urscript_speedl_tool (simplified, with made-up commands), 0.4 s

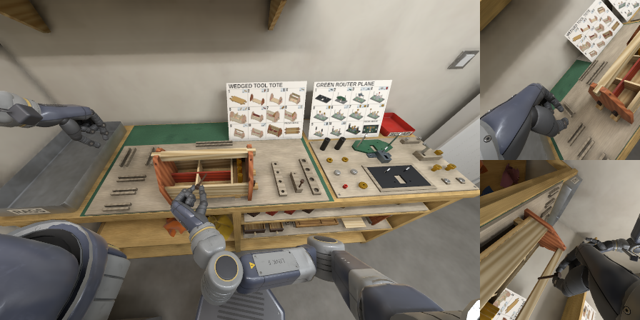R -126 412 247, 10 11 99, -99 6 9, 1, tips 15 36 124, 16 58 125, 7 45 63, -11 43 56, -22 42 51. L -401 309 346, 2 100 8, -28 9 -96, 5, tips 15 -32 124, 16 -62 126, 6 -43 74, -10 -41 66, -21 -39 60. Base. Head 9 49. Camera 622, 0 75 66, 100 0 0

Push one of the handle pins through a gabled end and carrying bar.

right: speedl(in_tool([-0.008, 0.202, -0.034, -0.33, -0.54, -0.36]), a=5)
right: rq_move(254)
right: set_thumb([0.001, 0.002, -0.001])
right: set_index([0.000, 0.000, 0.000])
right: set_middle([0.000, 0.000, 0.000])
right: set_ring([0.000, 0.000, 0.000])
right: set_little([0.000, 0.000, 0.000])
left: speedl(in_tool([0.000, 0.000, 0.000, 0.00, 0.00, 0.00]), a=5)
left: rq_move(240)
left: set_thumb([0.000, 0.000, 0.000])
left: set_index([0.000, 0.000, 0.000])
left: set_middle([0.000, 0.000, 0.000])
left: set_ring([0.000, 0.000, 0.000])
left: set_little([0.000, 0.000, 0.000])
set_base([0.000, 0.000, 0.000])
set_head([0.00, 0.00])
